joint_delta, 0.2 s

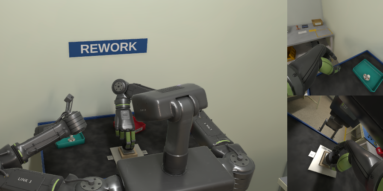R joints 96 1 -89 50 126 -114 -117, 462 -5 70, 0 0 -100, -99 11 0, 41, tips 16 17 125, 24 74 125, 6 73 125, -10 43 56, -22 42 51. L joints 85 59 -69 130 45 -116 145, 479 304 127, 61 -10 -79, -17 -99 0, 13, tips 15 -27 124, 15 -66 126, 6 -44 74, -10 -40 66, -22 -39 60. Torso joints 410. Base. Camera -625 340 867, 84 -31 -45, -32 -95 6

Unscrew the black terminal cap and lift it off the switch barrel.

R491531509538507547578501t500498500i500502500m500502500r500500500l501500500 L500499500500500499500501t500500500i500500500m500500500r500499500l500500500 B500500500
